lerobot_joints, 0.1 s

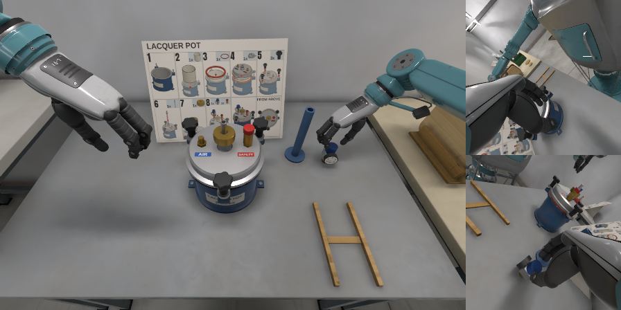R joints 92 37 -88 46 125 -84 -96, 588 -288 846, 0 0 -100, -16 99 0, 36, tips 15 22 124, 21 72 125, 4 73 125. L joints 101 59 -70 115 123 -80 -41, 402 180 1032, 0 0 -100, 17 99 0, 40, tips 15 -19 124, 21 -74 125, 4 -74 125. Torso joints 229. Base. Head 0 50. Camera 178 0 1278, 64 0 -77, 0 -100 0
{"right_j1.pos": 91.6, "right_j2.pos": 37.5, "right_j3.pos": -88.4, "right_j4.pos": 45.9, "right_j5.pos": 124.7, "right_j6.pos": -83.8, "right_j7.pos": -95.6, "right_grip.pos": 37, "right_thumb_x.pos": 15.4, "right_thumb_y.pos": 21.5, "right_thumb_z.pos": 124.2, "right_index_x.pos": 21.1, "right_index_y.pos": 72.0, "right_index_z.pos": 125.3, "right_middle_x.pos": 3.8, "right_middle_y.pos": 73.0, "right_middle_z.pos": 125.2, "left_j1.pos": 101.0, "left_j2.pos": 59.4, "left_j3.pos": -69.6, "left_j4.pos": 115.1, "left_j5.pos": 123.2, "left_j6.pos": -79.9, "left_j7.pos": -40.7, "left_grip.pos": 42, "left_thumb_x.pos": 14.9, "left_thumb_y.pos": -19.0, "left_thumb_z.pos": 124.2, "left_index_x.pos": 20.8, "left_index_y.pos": -74.0, "left_index_z.pos": 125.1, "left_middle_x.pos": 4.2, "left_middle_y.pos": -74.3, "left_middle_z.pos": 125.3, "t1.pos": 228.7, "forward.pos": 0.0, "left.pos": 0.0, "turn_left.pos": 0.0, "pan.pos": -0.1, "tilt.pos": 50.0}

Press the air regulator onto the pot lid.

{"right_j1.pos": 90.1, "right_j2.pos": 37.1, "right_j3.pos": -88.2, "right_j4.pos": 45.5, "right_j5.pos": 124.0, "right_j6.pos": -82.4, "right_j7.pos": -96.5, "right_grip.pos": 30, "right_thumb_x.pos": 15.8, "right_thumb_y.pos": 28.1, "right_thumb_z.pos": 122.7, "right_index_x.pos": 21.1, "right_index_y.pos": 66.9, "right_index_z.pos": 124.6, "right_middle_x.pos": 3.7, "right_middle_y.pos": 70.5, "right_middle_z.pos": 124.3, "left_j1.pos": 101.0, "left_j2.pos": 59.4, "left_j3.pos": -69.6, "left_j4.pos": 115.1, "left_j5.pos": 123.2, "left_j6.pos": -79.9, "left_j7.pos": -40.7, "left_grip.pos": 41, "left_thumb_x.pos": 15.2, "left_thumb_y.pos": -19.3, "left_thumb_z.pos": 124.1, "left_index_x.pos": 20.8, "left_index_y.pos": -74.2, "left_index_z.pos": 125.1, "left_middle_x.pos": 4.2, "left_middle_y.pos": -74.5, "left_middle_z.pos": 125.3, "t1.pos": 228.7, "forward.pos": 0.0, "left.pos": -0.1, "turn_left.pos": 0.0, "pan.pos": -0.1, "tilt.pos": 50.0}
